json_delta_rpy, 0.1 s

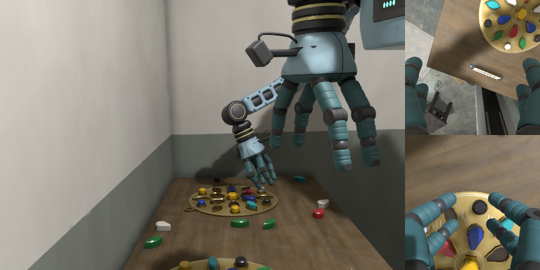R 196 -403 74, -32 28 -91, 65 76 0, 36, tips 19 -26 131, 19 26 131, -19 26 131, -19 -26 131. L 431 136 289, 0 0 -100, 0 -100 0, 112, tips 19 66 131, 19 -66 131, -19 -66 131, -19 66 131. Base. Camera 702 488 374, -33 -93 -15, -94 33 -4

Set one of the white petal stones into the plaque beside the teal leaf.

{"right": {"position": {"x": -12.2, "y": 6.7, "z": 0.1}, "rotation": {"roll": -0.1, "pitch": -0.1, "yaw": 4.1}}}
